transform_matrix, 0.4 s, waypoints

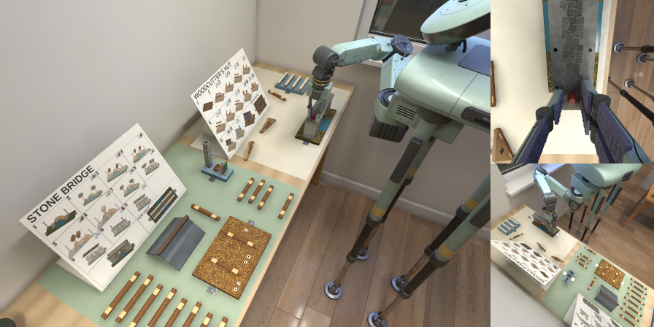R 504 30 123, 0 0 -100, -96 -29 0, 24. Base. Camera 8 957 887, 48 -50 -72, -72 -69 0
matrix: 0.286 -0.958 0.002 0.504 -0.958 -0.286 0.003 0.030 -0.002 -0.003 -1.000 0.123; gripper: 0.024
base: 0.000 0.000 0.000

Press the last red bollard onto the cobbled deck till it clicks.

matrix: 0.287 -0.958 -0.001 0.505 -0.958 -0.287 0.006 0.026 -0.006 0.000 -1.000 0.128; gripper: 0.030
